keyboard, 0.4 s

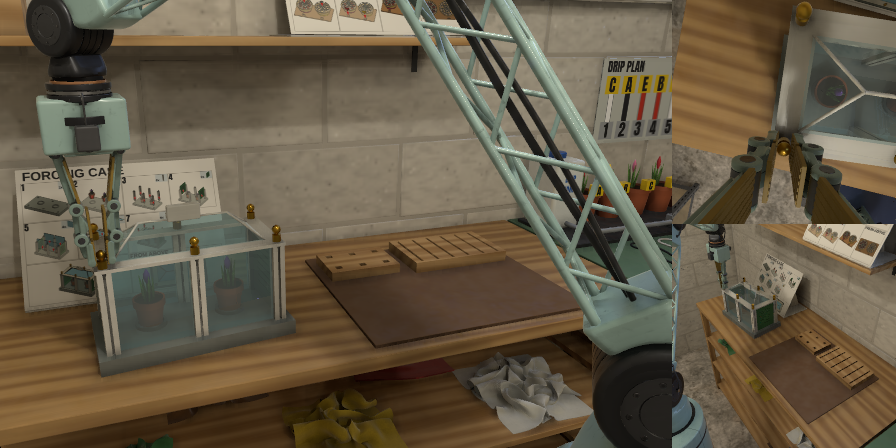R -376 333 861, 0 100 0, 90 0 44, 15. Camera 550, 0 32 95, 100 -1 0

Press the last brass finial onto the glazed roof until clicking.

> z17
